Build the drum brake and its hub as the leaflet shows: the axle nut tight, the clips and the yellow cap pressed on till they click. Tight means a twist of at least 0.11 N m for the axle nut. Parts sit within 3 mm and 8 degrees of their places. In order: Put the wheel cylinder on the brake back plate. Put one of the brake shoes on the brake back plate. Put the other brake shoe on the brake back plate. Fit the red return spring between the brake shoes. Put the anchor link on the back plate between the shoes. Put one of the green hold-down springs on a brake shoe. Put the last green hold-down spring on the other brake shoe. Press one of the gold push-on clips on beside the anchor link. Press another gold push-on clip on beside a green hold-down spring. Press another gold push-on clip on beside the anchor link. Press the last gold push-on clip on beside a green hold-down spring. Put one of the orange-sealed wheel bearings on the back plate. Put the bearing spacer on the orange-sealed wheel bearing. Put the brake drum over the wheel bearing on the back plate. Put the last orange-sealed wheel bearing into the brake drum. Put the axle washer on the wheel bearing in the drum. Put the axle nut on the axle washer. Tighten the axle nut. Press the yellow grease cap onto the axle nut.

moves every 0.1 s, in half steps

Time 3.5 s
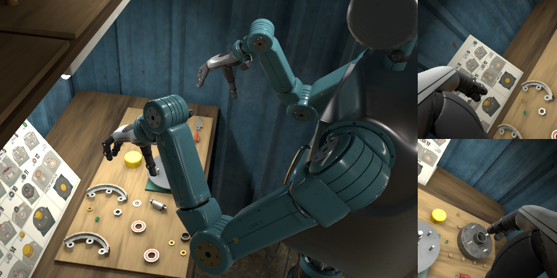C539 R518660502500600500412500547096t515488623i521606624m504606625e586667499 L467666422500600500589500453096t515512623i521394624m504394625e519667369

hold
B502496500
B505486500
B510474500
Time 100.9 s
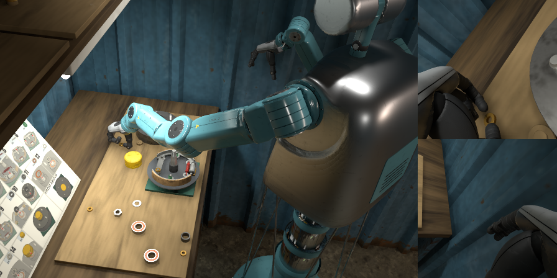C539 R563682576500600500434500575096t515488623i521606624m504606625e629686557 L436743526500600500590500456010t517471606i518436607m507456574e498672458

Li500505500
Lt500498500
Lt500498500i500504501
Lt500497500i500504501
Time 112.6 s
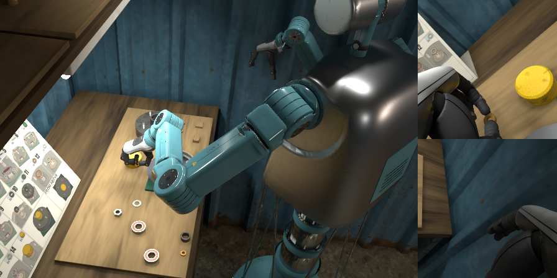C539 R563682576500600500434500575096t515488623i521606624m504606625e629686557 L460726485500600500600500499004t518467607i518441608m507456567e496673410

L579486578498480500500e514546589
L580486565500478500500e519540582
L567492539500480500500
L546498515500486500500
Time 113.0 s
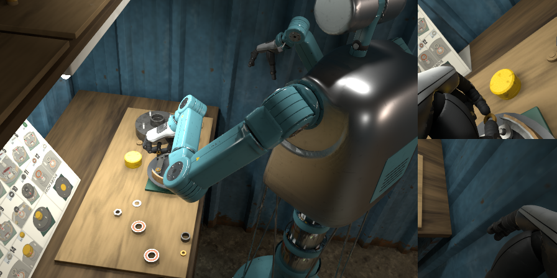C539 R563682576500600500434500575096t515488623i521606624m504606625e629686557 L476724497500600500599500514004t518467607i518441608m507456567e500682426

L525500503
L508500501500498498500
hold
hold
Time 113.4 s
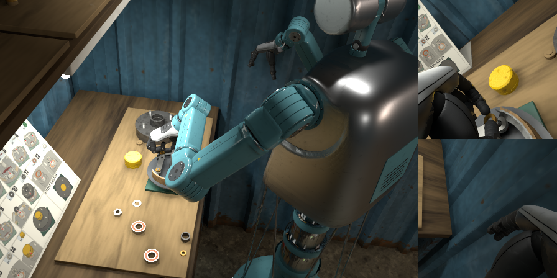C539 R563682576500600500434500575096t515488623i521606624m504606625e629686557 L478724497500600500599500516004t518467607i518441608m507456567e501683428

L498502498
L498504498
L500506498
L500508500
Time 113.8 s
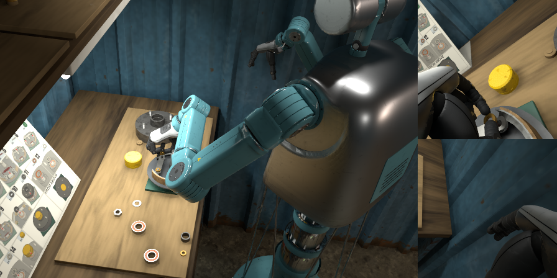C539 R563682576500600500434500575096t515488623i521606624m504606625e629686557 L477725497500600500599500516004t518467607i518441608m507456567e502683427

L500508500
L500508500
L500508500
L498508500
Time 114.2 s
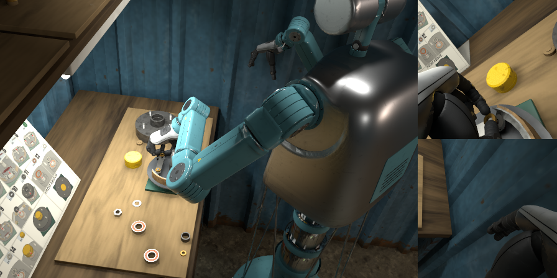C539 R563682576500600500434500575096t515488623i521606624m504606625e629686557 L477727497500600500599500516004t518467607i518441608m507456567e502683427

L498508500
L500506500
L500506500
L500508500
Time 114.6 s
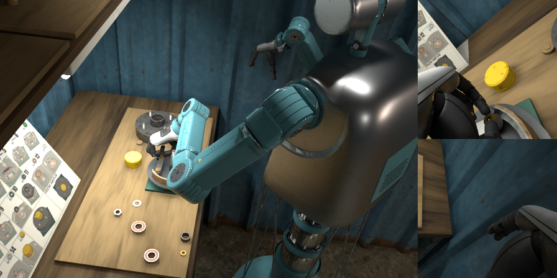C539 R563682576500600500434500575096t515488623i521606624m504606625e629686557 L477728497500600500599500516004t518467607i518441608m507456567e502684427

L500510498
L500510500
L500510500
L500512500
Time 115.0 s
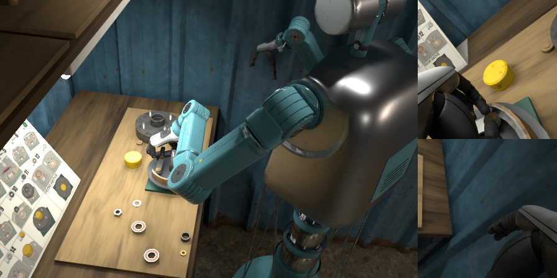C539 R563681576500600500434500575096t515488623i521606624m504606625e629686557 L477729497500600500599500516004t518467606i518441608m507456567e503684427

L498514498
hold
L498500500
hold
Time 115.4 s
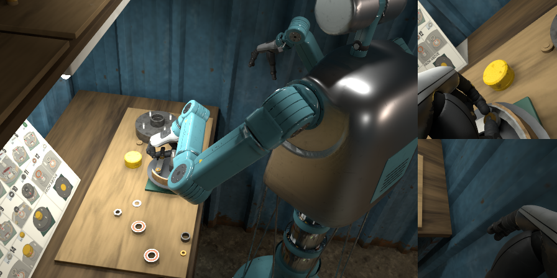C539 R563682576500600500434500575096t515488623i521606624m504606625e629686557 L477729497500600500599500516004t518467606i518441608m507456567e503684427

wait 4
Lt500499500i500502499
Lt500499500i500501500
L500500500t500501500i500499500
Lt500502500i500498500
Lt500503500i500497500
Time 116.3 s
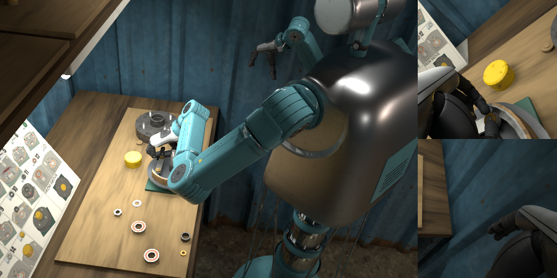C539 R563682576500600500434500575096t515488623i521606624m504606625e629686557 L477729497500600500599500516005t518468606i518440608m507456567e503684427

Lt500503500i500497500
L500500500t500501500i499497500
hold
Lt500499500
hold
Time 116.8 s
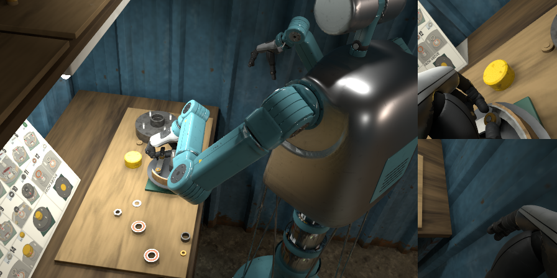C539 R563682576500600500434500575096t515488623i521606624m504606625e629686557 L477729497500600500599500516008t518470606i518437608m507456567e503684427

hold
Li500501500
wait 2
L500480500
L498456498
L489430491500502500500i500499500m500500502
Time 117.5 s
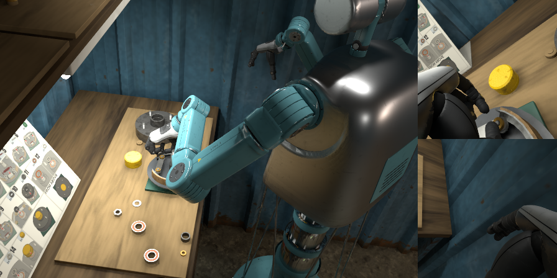C539 R563682576500600500434500575096t515488623i521606624m504606625e629686557 L477723496500600500599500515008t518470606i518437608m507456567e502683427

L479420476500504500500m500500504
L458442448498510500500i500499499m500500505
L443476420498518500500m500500504e475446402
L458504396500520500500m500500503e485434371
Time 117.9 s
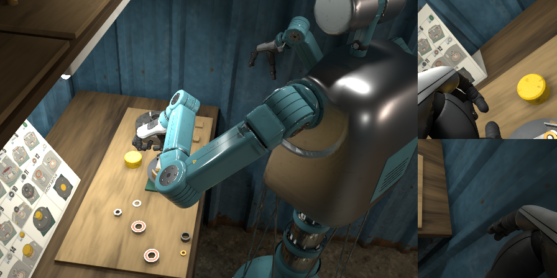C539 R563682576500600500434500575096t515488623i521606624m504606625e629686557 L467713483500600500600500506008t518470606i518436608m507457573e496675416

L489516386500518500500
L524522389500516500500
L546524394500514500500
L559528397500514500500
